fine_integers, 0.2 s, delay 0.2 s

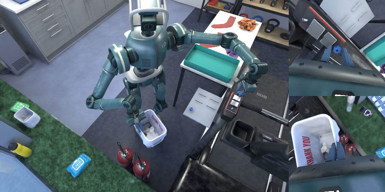R 437 -271 1024, 47 4 -88, 8 -100 0, 5. L 549 354 1139, -1 0 -100, -87 50 0, 34. Base. Camera 807 -414 1990, -50 24 -83, 46 89 -2
43691,-27084,102396,-30249,-1246,-7648,469,54915,35404,113886,15730,-27137,-35,3358,0,0,0

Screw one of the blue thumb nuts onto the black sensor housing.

43657,-27026,102475,-30211,-1235,-7655,444,54893,35478,113920,26484,-16863,-62,3358,14,-16,-3
